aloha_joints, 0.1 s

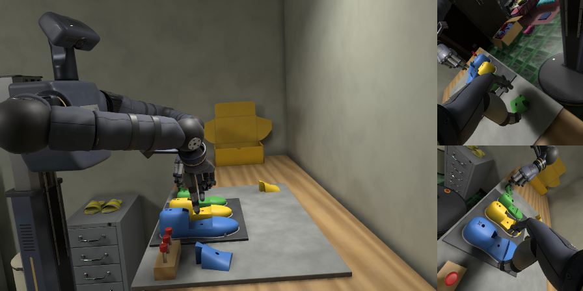R joints 90 61 -101 104 118 -56 -64, 475 -207 111, 8 0 -100, -7 100 0, 71, tips 15 4 125, 24 90 125, 7 90 125, -10 40 66, -21 39 59. L joints 65 58 -79 119 102 -62 -53, 374 140 72, 0 0 -100, 25 97 0, 57, tips 15 -11 125, 24 -83 126, 6 -83 126, -10 -40 66, -22 -39 59. Torso joints 666. Camera 608 -1006 402, -8 98 -17, 100 7 -6
[1.133, 1.019, -1.382, 2.079, 1.784, -1.080, -0.921, 0.60, 0.015, -0.011, 0.125, 0.024, -0.083, 0.126, 0.006, -0.083, 0.126, -0.010, -0.040, 0.066, -0.022, -0.039, 0.059, 1.571, 1.071, -1.754, 1.817, 2.065, -0.974, -1.126, 0.74, 0.015, 0.004, 0.125, 0.024, 0.090, 0.125, 0.007, 0.090, 0.125, -0.010, 0.040, 0.066, -0.021, 0.039, 0.059, 0.666]

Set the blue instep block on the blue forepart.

[1.131, 1.017, -1.383, 2.079, 1.782, -1.079, -0.921, 0.60, 0.015, -0.011, 0.125, 0.024, -0.083, 0.126, 0.006, -0.083, 0.126, -0.010, -0.040, 0.066, -0.021, -0.039, 0.059, 1.545, 1.114, -1.717, 1.697, 2.131, -1.062, -1.219, 0.74, 0.015, 0.004, 0.125, 0.024, 0.090, 0.125, 0.007, 0.090, 0.125, -0.010, 0.040, 0.066, -0.021, 0.039, 0.059, 0.665]
